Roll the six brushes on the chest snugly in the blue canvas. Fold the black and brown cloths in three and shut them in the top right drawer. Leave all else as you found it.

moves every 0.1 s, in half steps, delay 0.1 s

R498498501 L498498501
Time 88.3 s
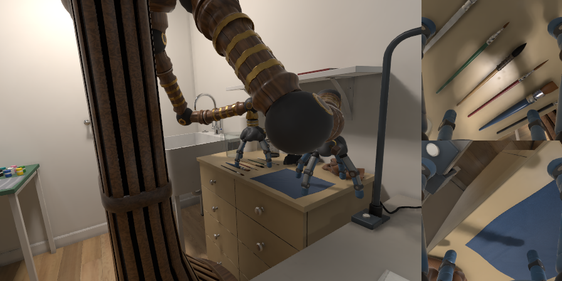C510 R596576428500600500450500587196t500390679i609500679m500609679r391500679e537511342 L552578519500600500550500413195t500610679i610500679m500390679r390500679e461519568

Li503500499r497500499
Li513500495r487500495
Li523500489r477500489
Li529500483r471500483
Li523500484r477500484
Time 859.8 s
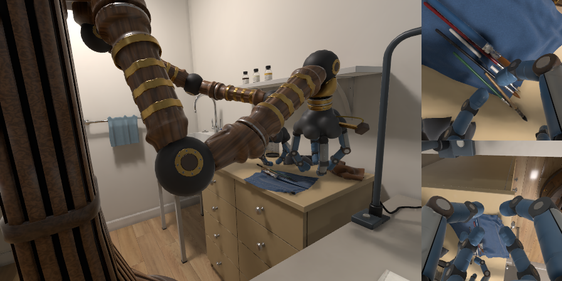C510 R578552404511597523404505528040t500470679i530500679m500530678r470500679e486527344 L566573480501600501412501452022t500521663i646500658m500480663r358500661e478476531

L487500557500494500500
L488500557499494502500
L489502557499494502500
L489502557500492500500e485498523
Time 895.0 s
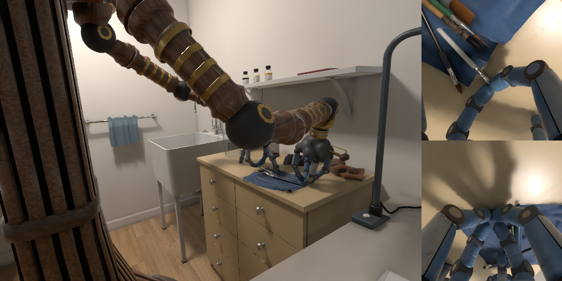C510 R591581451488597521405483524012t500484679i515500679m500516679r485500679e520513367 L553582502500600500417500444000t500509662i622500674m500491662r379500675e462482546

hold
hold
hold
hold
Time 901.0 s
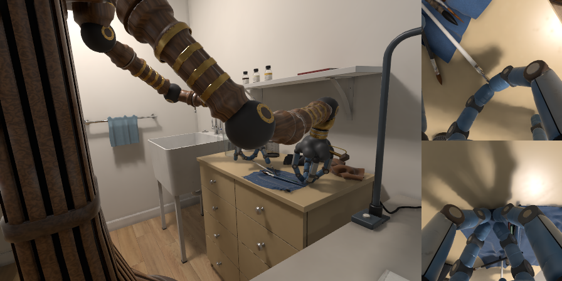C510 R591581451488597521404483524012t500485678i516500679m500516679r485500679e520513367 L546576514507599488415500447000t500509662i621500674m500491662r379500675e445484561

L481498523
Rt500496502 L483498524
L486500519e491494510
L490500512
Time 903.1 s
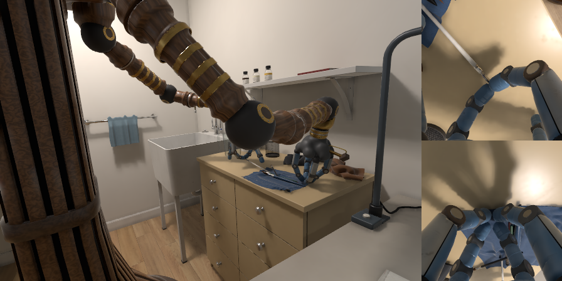C510 R591580451488597521404483524011t500485679i516500679m500516679r485500679e520513366 L539577520507599491419500441000t500509662i621500674m500491662r379500675e439484564

Rt500495501 L484502499504488501500
L484504499504488501500
L484504497503488503500
L485506495503488503500
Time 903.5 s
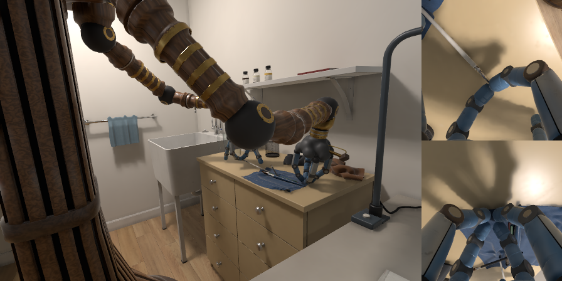C510 R591581451488597521404483524012t500484678i516500679m500516679r485500679e520513367 L535578520506600494425500434000t500508662i621500674m500491662r379500675e437486564

L485508495501490502500
L487508496502494501500
L488510497502496501500
L490512497
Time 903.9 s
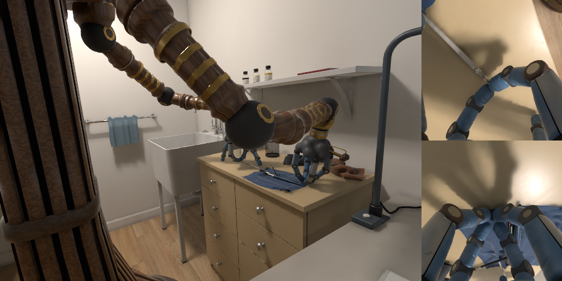C510 R591581451488597521405483524012t500484678i516500679m500516679r485500679e520513367 L533580519505600496429500429000t500508662i621500674m500491662r379500675e436488563

Rt500497502
Rt500497503
hold
hold
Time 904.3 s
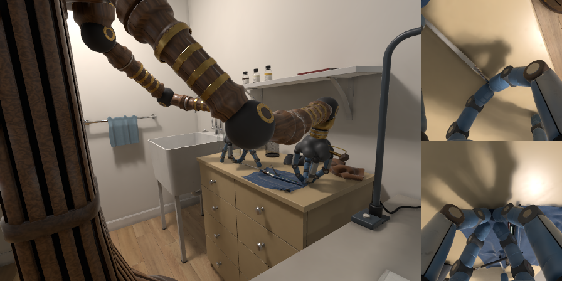C510 R591580451488597521404483524012t500485679i516500679m500516679r485500679e520513367 L532581519505600496429500429000t500509662i621500674m500491662r379500675e435488563

Rt500496502
Lt500499499m500502499
Lt500501500m500499500
hold
Lt500502500m500498500
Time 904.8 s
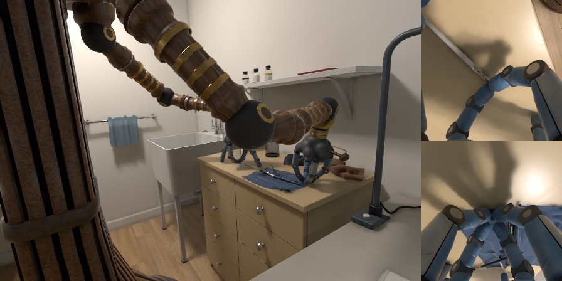C510 R591581451488597521404483524011t500485679i516500679m500516679r485500679e520513367 L532581519505600496429500429000t500509662i621500674m500491662r379500675e435488563

Lt500507500i510500494m500493500r490500494
Lt500509501i516500490m500492501r484500490
Li516500489m500493501r484500489
Li514500490r486500490
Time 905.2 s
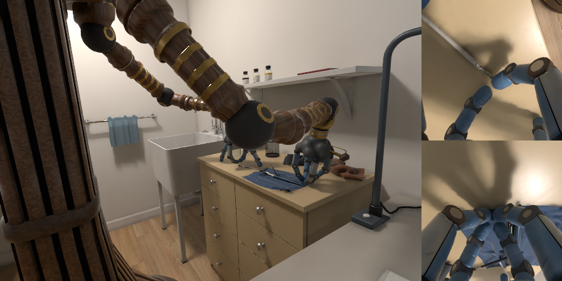C510 R591581451488597521404483524011t500485679i516500679m500516679r485500679e520513367 L532581519505600496429500429013t500517663i632500668m500484662r368500668e435488563

Rt500495501 Li510500492r490500492
Li507500495r493500494
Li504500497
hold
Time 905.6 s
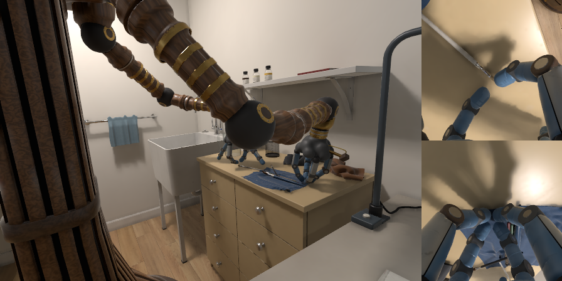C510 R591581451488597521404483524012t500484678i516500679m500516679r485500679e520513367 L532581519505600496429500429017t500519663i646500658m500482663r355500658e435488563

Lr499500499
hold
hold
R498498499t500493503i503500501m500503500r497500500 L498492499e508492502
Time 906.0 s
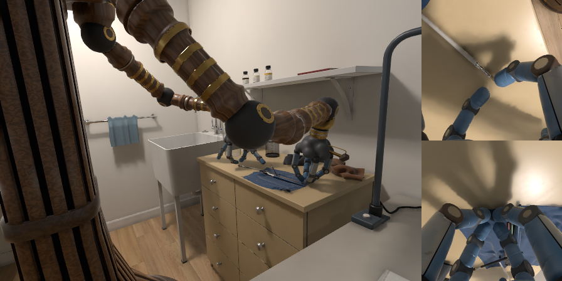C510 R591581451488597521405483524013t500484678i516500679m500516679r485500679e520513367 L532581519505600496429500429017t500519663i646500658m500482663r355500658e435488563

R498492499t500487503i510500501m500509500r491500500 L500482500e507488506
R498486499t500480502i515500500m500514500r486500500 L502476499e507488504
R498480499t500480500i513500500m500513500r486500500 L503474497500502500500
R498476499t500492499 L506476495502510501500
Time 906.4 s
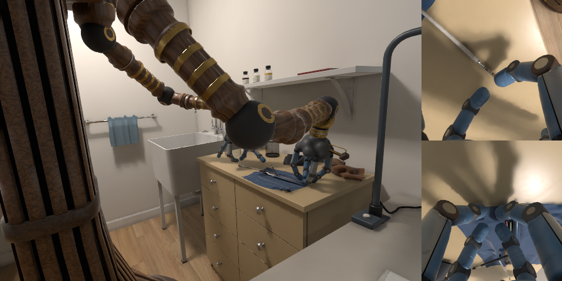C510 R591579451488597521405483524038t500468681i526500679m500525678r475500679e521513366 L533577519505600496429500429017t500519663i646500658m500482663r355500657e436486565

R496476499t500502498 L510480493502520501500
R497476497499500498500t500506499 L519482487503526503500
R499476496 L527482481503528503500
R500476492501500498500t500502500 L533484479503528503500
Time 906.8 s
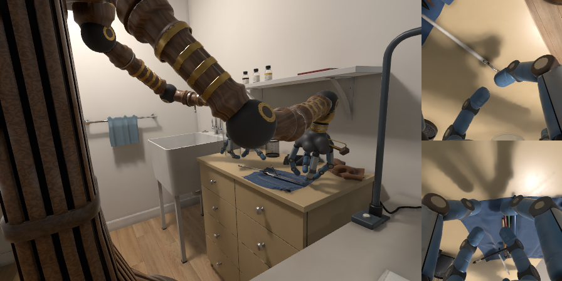C510 R591574451489597521404484525045t500467679i532500679m500531678r468500679e521513365 L536573517503600497419501442017t500519663i646500658m500482663r355500657e443481563

R500476487501500498500t500501500 L534486477504528501500e557476477
R498476485501500498500 L535490473504530501500e558474473
R499476483501500498500 L536492475504530501500
R501476482501500498500 L535496475504528501500
